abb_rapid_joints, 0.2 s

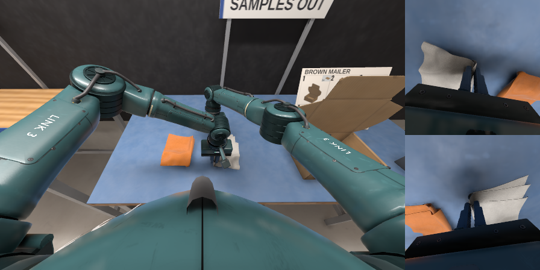R joints 75 -3 -92 30 94 -91 -148, 538 -44 25, -30 1 -95, 2 -100 -1, 9. L joints 91 0 -118 88 89 -62 89, 408 -50 23, 6 1 -100, -2 100 1, 8. Torso joints 400. Base. Head 0 49. Camera 108 0 525, 66 0 -75, 0 -100 0
T_ROB_R: MoveAbsJ [75.1,-3.2,-91.9,29.6,93.5,-91.2,-148.4], vmax, fine, tool0;
T_ROB_R: g_MoveTo 8.9;
T_ROB_L: MoveAbsJ [91.3,0.0,-118.5,87.6,89.0,-61.9,89.5], vmax, fine, tool0;
T_ROB_L: g_MoveTo 8.0;
Set_torso [399.6];
Set_base [0.0,0.0,0.0];
Set_head [0.0,48.6];

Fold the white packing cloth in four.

T_ROB_R: MoveAbsJ [74.7,-4.6,-92.8,27.7,94.1,-90.1,-149.0], vmax, fine, tool0;
T_ROB_R: g_MoveTo 25.8;
T_ROB_L: MoveAbsJ [90.8,0.5,-119.0,87.8,88.3,-61.4,89.5], vmax, fine, tool0;
T_ROB_L: g_MoveTo 25.7;
Set_torso [401.7];
Set_base [-0.1,-0.1,0.0];
Set_head [-0.1,48.5];
